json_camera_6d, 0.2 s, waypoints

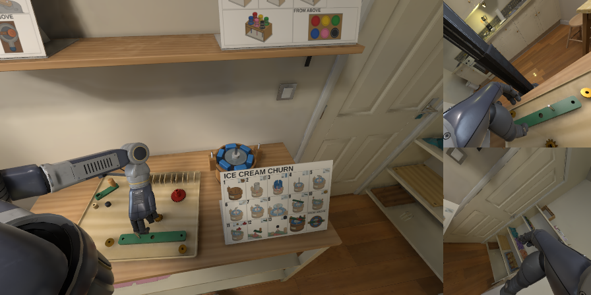R 475 146 307, 39 54 74, 53 -79 31, 96, tips 15 -12 123, 21 106 124, 4 106 125, -13 107 122, -28 104 102. L -259 246 600, 1 72 69, -19 -68 71, 48, tips 15 -15 124, 24 -78 125, 7 -78 125, -10 -40 66, -21 -39 60. Base. Camera 1598, 0 -72 -69
{"right": {"position": [0.475, 0.146, 0.307], "rotation": [-0.757, -0.272, 0.594, 0.526, -0.794, 0.306], "gripper": 0.096, "thumb": [0.015, -0.012, 0.123], "index": [0.021, 0.106, 0.124], "middle": [0.004, 0.106, 0.125], "ring": [-0.013, 0.107, 0.122], "little": [-0.028, 0.104, 0.102]}, "left": {"position": [-0.259, 0.246, 0.600], "rotation": [-0.981, 0.137, -0.134, -0.192, -0.680, 0.707], "gripper": 0.048, "thumb": [0.015, -0.015, 0.124], "index": [0.024, -0.078, 0.125], "middle": [0.007, -0.078, 0.125], "ring": [-0.010, -0.040, 0.066], "little": [-0.021, -0.039, 0.060]}, "base": [0.000, 0.000, 0.000]}

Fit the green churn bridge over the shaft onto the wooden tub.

{"right": {"position": [0.475, 0.146, 0.307], "rotation": [-0.757, -0.272, 0.595, 0.526, -0.794, 0.306], "gripper": 0.096, "thumb": [0.015, -0.012, 0.123], "index": [0.021, 0.106, 0.124], "middle": [0.004, 0.106, 0.125], "ring": [-0.013, 0.107, 0.122], "little": [-0.028, 0.104, 0.102]}, "left": {"position": [-0.268, 0.268, 0.608], "rotation": [-0.997, 0.054, -0.056, -0.078, -0.691, 0.719], "gripper": 0.048, "thumb": [0.015, -0.015, 0.124], "index": [0.024, -0.078, 0.125], "middle": [0.007, -0.079, 0.125], "ring": [-0.010, -0.040, 0.066], "little": [-0.021, -0.039, 0.059]}, "base": [0.000, 0.000, 0.000]}
